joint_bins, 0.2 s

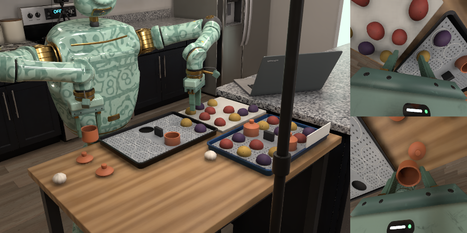R joints 119 55 -113 135 -114 94 -120, 359 -217 90, 0 -1 -100, -21 -98 1, 57. L joints 117 51 -114 120 122 -91 118, 426 226 81, 1 0 -100, 43 -90 0, 53. Torso joints 298. Base. Camera 1386 -700 596, -70 60 -39, 66 75 -3

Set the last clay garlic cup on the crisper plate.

118 95 140 122 130 125 157 121 129 148 128 132 127 121 103 123 128 128 128 128
